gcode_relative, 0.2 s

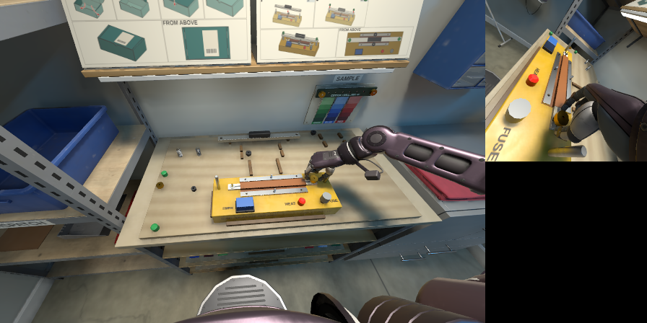R 422 -264 106, 0 0 -100, 34 94 0, 17, tips 10 19 105, 17 59 106, 6 38 58, -9 35 52, -18 34 47. Base. Camera 129 -9 542, 66 -4 -75, -7 -100 0

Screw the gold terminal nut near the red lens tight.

G91 G1 X0.0 Y0.0 Z0.0 A0.0 B0.0 C0.0 S7.2
M100 (thumb) -5.7 5.5 -0.4
M100 (index) 5.1 -5.4 -0.4
